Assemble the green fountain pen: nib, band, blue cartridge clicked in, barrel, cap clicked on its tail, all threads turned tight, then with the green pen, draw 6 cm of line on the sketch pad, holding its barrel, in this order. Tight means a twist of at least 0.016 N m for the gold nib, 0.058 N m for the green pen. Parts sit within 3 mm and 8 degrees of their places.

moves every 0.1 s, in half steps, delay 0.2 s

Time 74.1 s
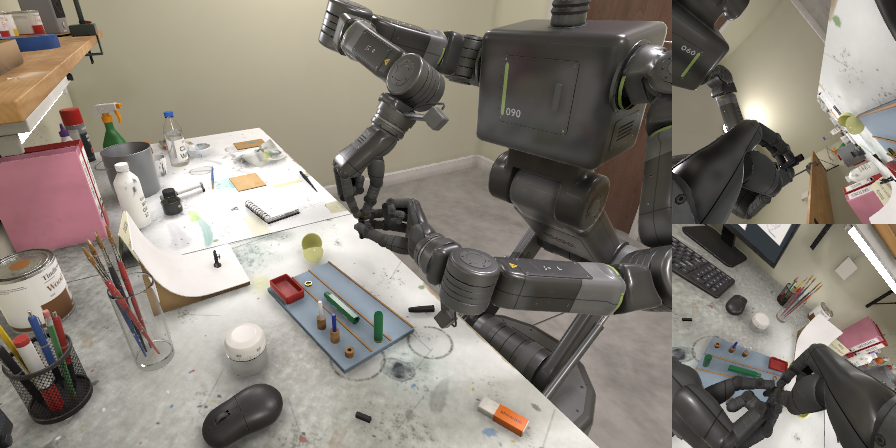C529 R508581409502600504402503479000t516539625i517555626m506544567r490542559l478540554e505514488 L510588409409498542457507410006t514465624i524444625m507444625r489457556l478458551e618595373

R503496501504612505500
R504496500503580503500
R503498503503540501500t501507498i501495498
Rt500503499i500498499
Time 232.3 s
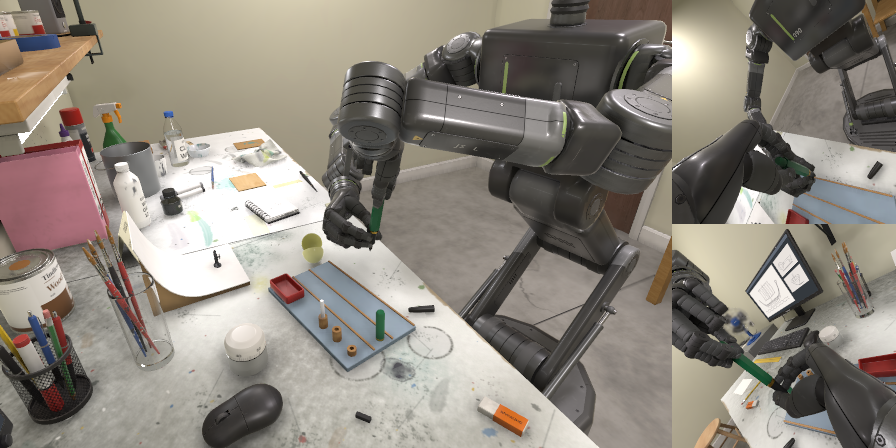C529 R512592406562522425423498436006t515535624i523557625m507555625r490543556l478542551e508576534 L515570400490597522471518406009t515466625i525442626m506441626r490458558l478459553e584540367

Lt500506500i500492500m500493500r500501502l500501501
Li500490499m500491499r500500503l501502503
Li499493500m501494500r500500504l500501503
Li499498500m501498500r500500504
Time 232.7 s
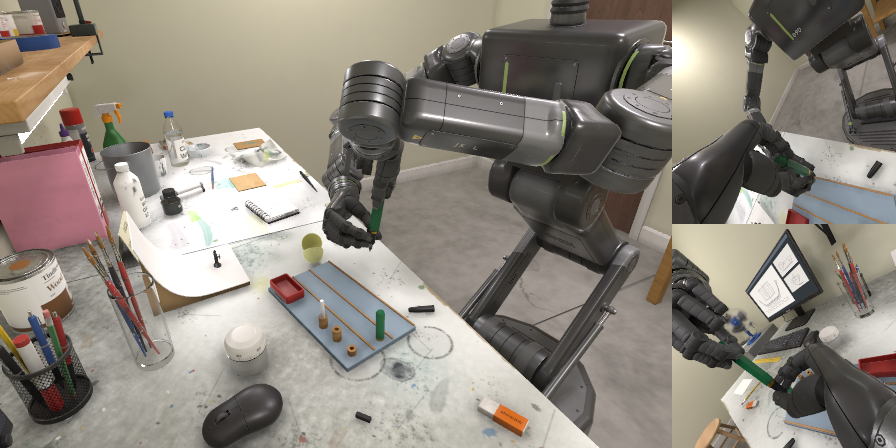C529 R512592406562522425423498436006t515535624i523557625m507556625r490543556l478542551e508576534 L515570400489597521471517406017t515470625i525438626m506438626r490458558l478459553e584540367

L502498499501490497500r500500502l500500502e510494492
L502498499505452490500r500500502
L504498499508410482500r500500502l500500502
L506498498512384476500
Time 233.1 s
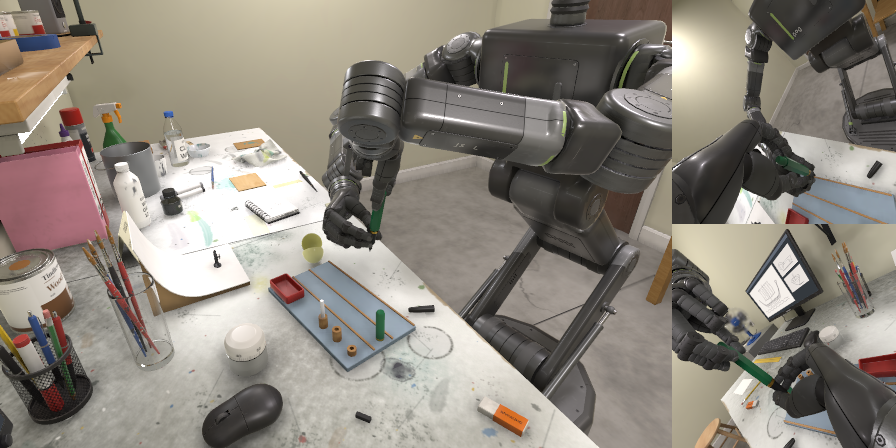C529 R512592406562522425423498436006t515535624i523557625m507556625r490543556l478542551e508576534 L515570400489597521472518406026t515473625i524432625m506432625r490458563l478460556e585540367

L507498497514380475500r500501501l500500502e602500431
L504496500514380475500r500501501l501500501e598472444
L503496503513384478500e584426457
L502496506513398482500r500501501l501501501e562396477
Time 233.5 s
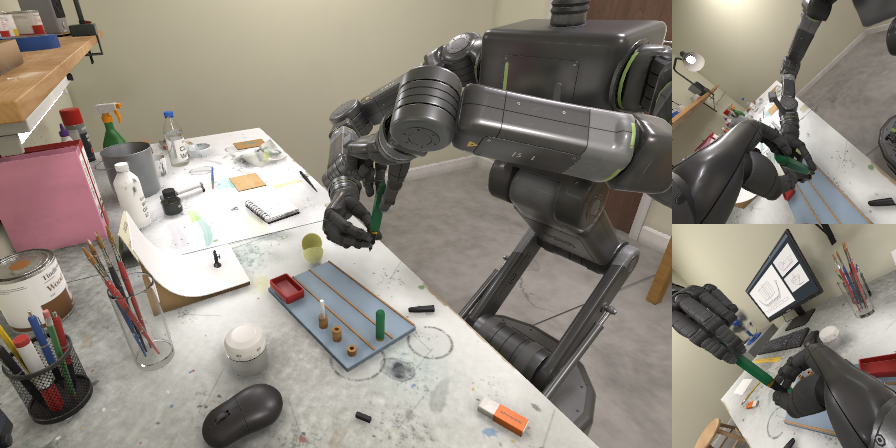C529 R512592406562522425423497436006t515535624i523557625m507556625r490543556l478542551e508576534 L516570399490597520538522410026t515473625i524433625m507432625r490459565l478460558e601542355

L503496503511414485500
L503496501510424486500e519402506
L503498501509428484500
L503496503509428484500
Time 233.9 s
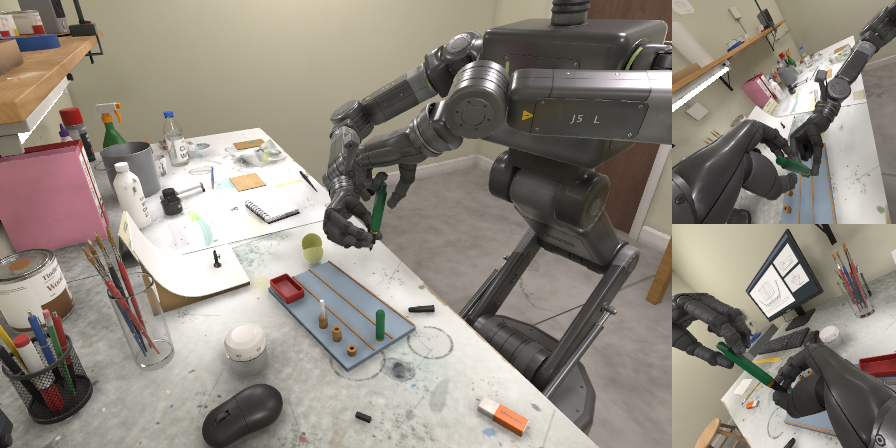C529 R512592406562522425423497436006t515535624i523557625m507556625r490543556l478542551e509576534 L516570399489597520588519456026t515473625i524433625m507432625r490460566l479461560e614526349

L503496503509428484500e484424532
L501496504509424484500
L501496502510414481500e462442542
Rt501517494m498492497 L501498502511402479500
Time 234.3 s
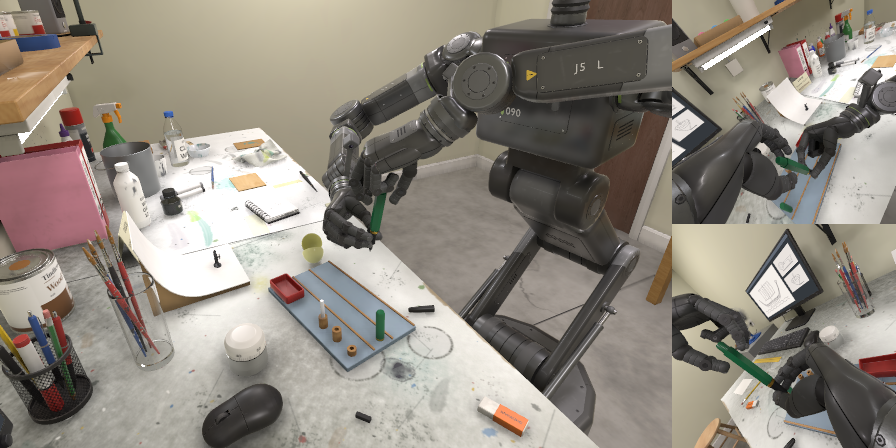C529 R512592406562522425423498436006t515535624i523557625m507556625r490543556l478542551e509576534 L516570400490597521599510502026t515473625i524433625m507432625r490460566l479461560e614510353

L500496500510390477500e435452561
L499498503512384476500
L500496504512378474500e419466580
L501498504514378474500
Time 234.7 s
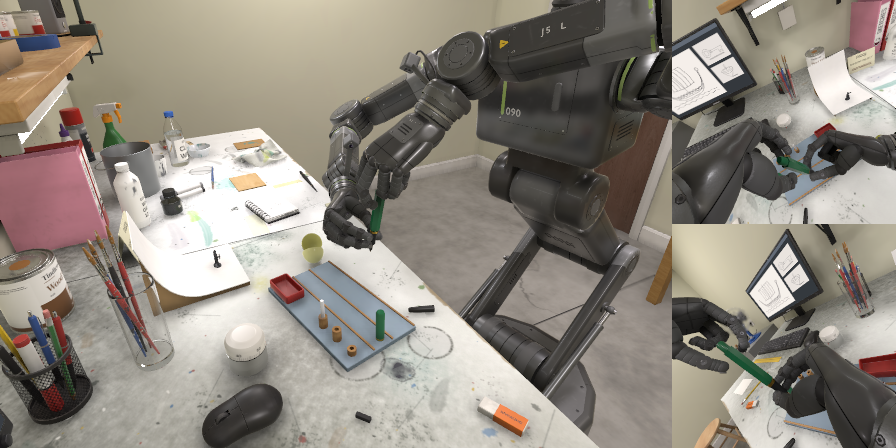C529 R512592406562522425423498436006t515536624i523557625m506556625r490543556l478542551e508576534 L516570400490597521581496558026t515473625i524433625m507432625r490460566l479461560e605501362

L501498504514378474500e422494581
L503500503515378473500
L503500503515378471500
L503498501514384474500t500497500i500502500m500503500e438536556
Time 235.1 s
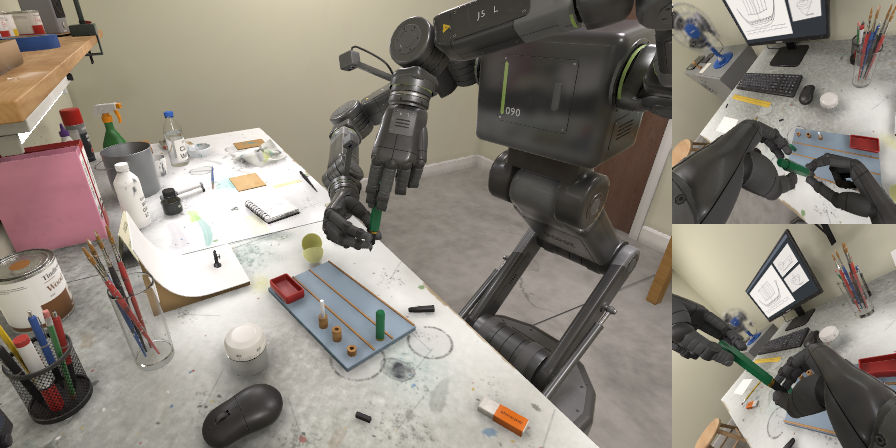C529 R512592406562522425423498436006t515536624i523557625m505556626r490543556l478542551e509576534 L515570400489597521514481597026t515473625i524433625m507432625r490460566l479461560e591497376

L501498502510420481500t500494500i500505500m500505500
L503498501i500505500m500505500
L504498500501492497500t500494500i500505500m500505500
Lt500495500i500505500m500505500
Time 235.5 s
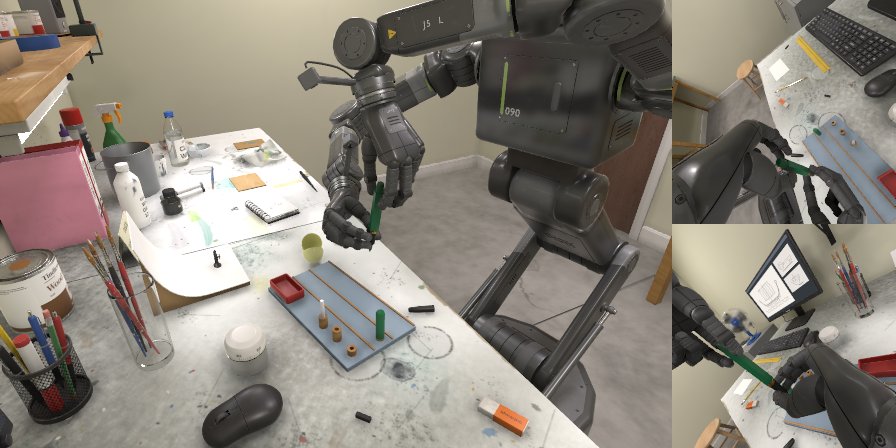C529 R511592406562522425423498436006t515536624i523557625m505556626r490543556l478542551e508576534 L515570400489597521443477579021t515471625i524435625m507435625r490460566l479461560e579502386

Lt500495500i500505500m500505500
Lt500499500i500506500m500503500
Lt500496498i500502499m500502499
Lt501491497i499502499m500503498r500499498l500499498
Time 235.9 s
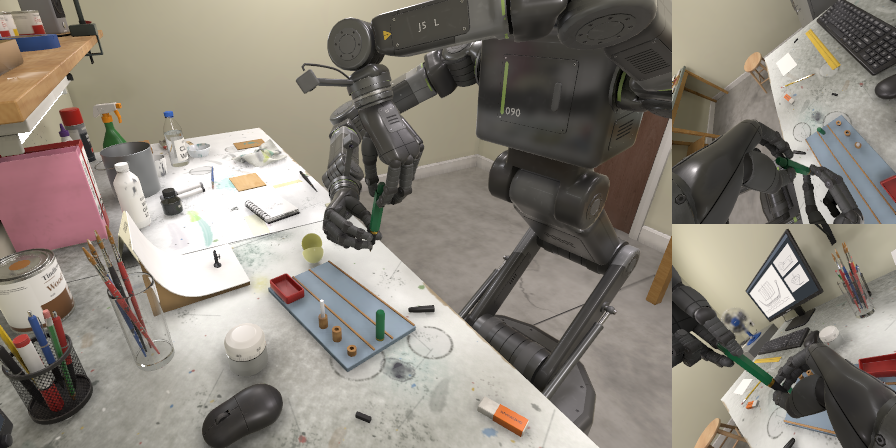C529 R512592406562522425423497436006t515536624i523557625m505556626r490543556l478542551e508576534 L515569400490597521440477577011t515466625i524440626m507440626r490460566l479461560e578502387

Lt501490497r500500497l501500497
Li499503499m499504499
Lr500500497l500500497
Lm500504498r500500497
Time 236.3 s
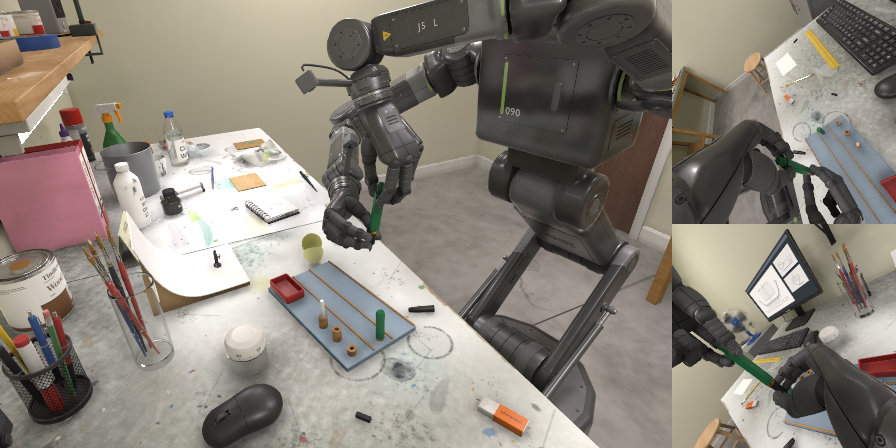C529 R512592406562522425423498436006t515536624i523557625m505556626r490543556l478542551e509576534 L515570400490597521440477577009t515465624i524441626m507440625r490459565l479461558e578502387

hold
Lr500500497l500499498
hold
hold
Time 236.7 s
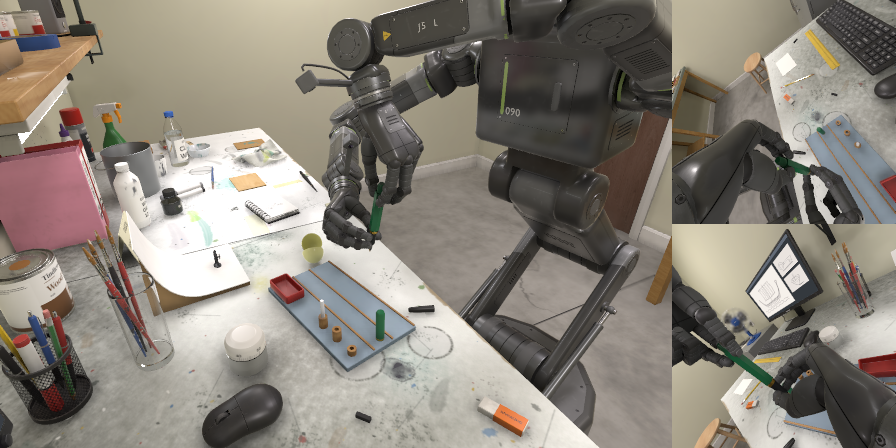C529 R512592406562522425423498436006t515536624i523557625m505556626r490543556l478542551e509576534 L515570400490597521440477577009t515465624i524441626m506440625r490460561l479461555e578502387

L504498499495544510500r500499499l500499499
L504498499491588521500
L506498498488618526500e563462446
L506496500487620528500r499499499
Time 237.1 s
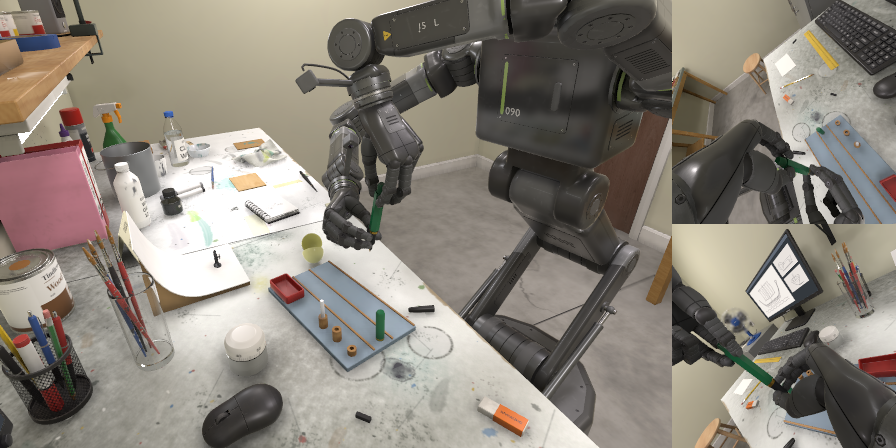C529 R512592406562522425423498436006t515536624i523557625m505556626r490543556l478542551e509576534 L515570400490597521446477581009t515465624i524441626m507440625r490460559l478460554e579502386

L504498499486620526500
Rt500516495m500492496 L503498501486620526500e574504425
L504500499486622526500
L504500499488620526500e580530423
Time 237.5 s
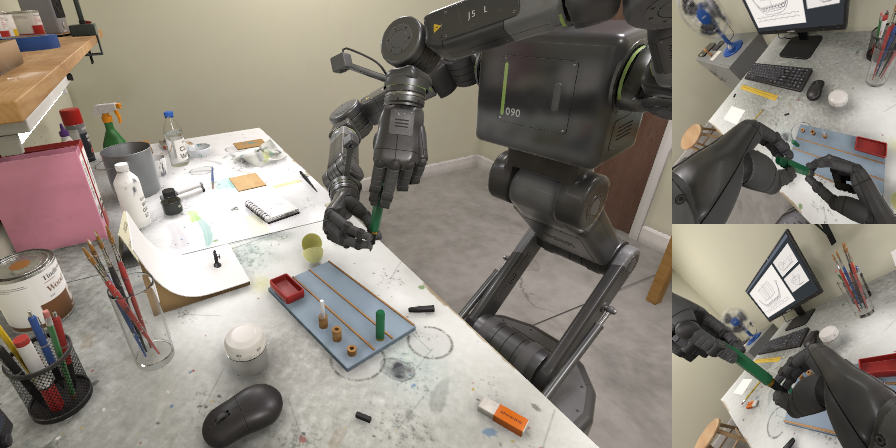C529 R512592406562522425423497436006t515536624i523558625m505556626r490543556l478542551e508576534 L516570400489597521522482596009t515465624i524441626m507440625r490458558l478459553e592496375

L506500498488618526500
L503498497488614526500e566540443
L503498497490602523500
L501498497493584520500e533538468
